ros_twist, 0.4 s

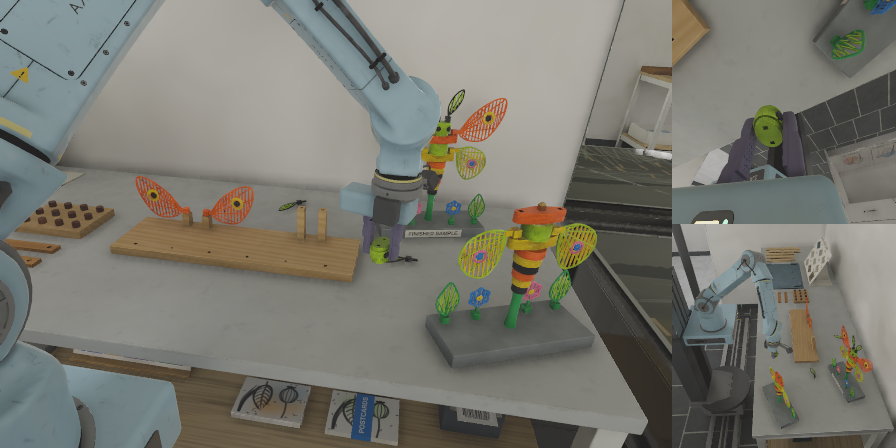R 431 -319 147, -1 0 -100, -31 -95 0, 29. Base. Camera -126 -317 464, 88 13 -45, 16 -99 4

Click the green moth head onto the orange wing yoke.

twist: {linear: {x: 0.018, y: -0.091, z: 0.091}, angular: {x: 0.00, y: 0.00, z: 1.14}}
gripper: {position: 0.019}
cmd_vel: {linear: {x: 0.000, y: 0.000}, angular: {z: 0.000}}
